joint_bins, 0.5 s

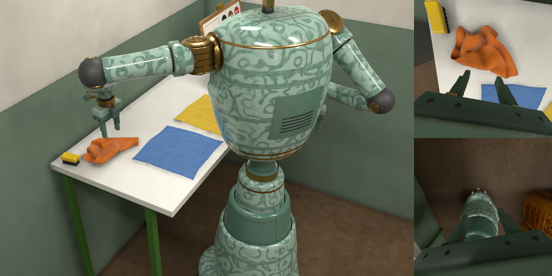R joints -49 20 2 138 45 -101 95, 106 -291 32, 0 0 -100, -77 -64 0, 64. L joints 86 81 -116 102 99 -67 71, 348 473 111, 0 0 -100, 47 -88 0, 56. Torso joints 421. Base. Camera -1103 778 1075, 74 -36 -57, -45 -90 0

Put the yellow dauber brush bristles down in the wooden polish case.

128 128 128 128 128 128 128 148 124 118 114 41 181 151 63 130 128 128 128 128
